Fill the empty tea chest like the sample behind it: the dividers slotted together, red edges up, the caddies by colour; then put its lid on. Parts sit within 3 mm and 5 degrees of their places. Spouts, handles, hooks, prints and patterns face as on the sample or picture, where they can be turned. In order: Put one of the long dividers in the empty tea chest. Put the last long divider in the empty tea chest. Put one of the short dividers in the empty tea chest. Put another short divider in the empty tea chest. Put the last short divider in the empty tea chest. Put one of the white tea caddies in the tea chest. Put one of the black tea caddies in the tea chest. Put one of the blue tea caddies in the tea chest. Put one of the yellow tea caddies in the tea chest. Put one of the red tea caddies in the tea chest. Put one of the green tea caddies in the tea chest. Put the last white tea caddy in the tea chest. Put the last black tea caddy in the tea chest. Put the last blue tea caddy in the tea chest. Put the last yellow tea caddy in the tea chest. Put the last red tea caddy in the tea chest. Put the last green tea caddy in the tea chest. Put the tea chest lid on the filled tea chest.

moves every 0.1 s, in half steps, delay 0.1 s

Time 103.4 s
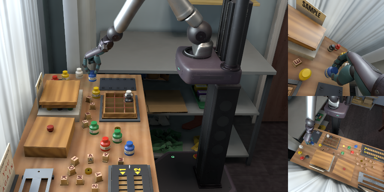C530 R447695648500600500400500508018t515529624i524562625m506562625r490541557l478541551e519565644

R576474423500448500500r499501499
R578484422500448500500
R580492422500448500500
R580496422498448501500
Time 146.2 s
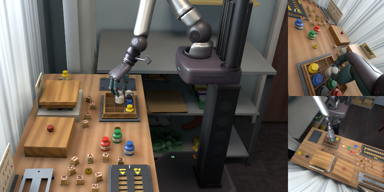C530 R483698599500600500422500437017t515530624i524562626m506563625r490543556l478541551e516577672

hold
hold
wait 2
R501504502501504502500
R503508501499506504500
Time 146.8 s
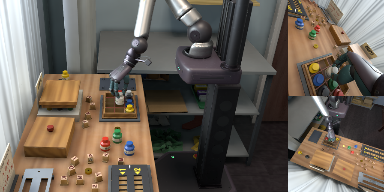C530 R483699599500600500422500437017t515530624i524562626m506563625r490543556l478541551e515578672

R502514499
R502518499499504504500
R502524499
R503530501
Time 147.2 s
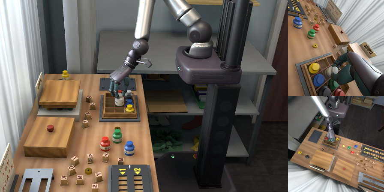C530 R483701599498600500421498439017t515530624i524562626m506563625r490543556l478541551e512582674

R503534501
R503536501e473550521
R503530501t501517495i498489496e478548517
R503524501e484542522
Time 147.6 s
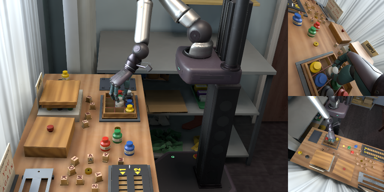C530 R483706599498600500421498439017t515530624i524562626m506563625r490543556l478541551e508590677

Re490528516
hold
hold
R500500500
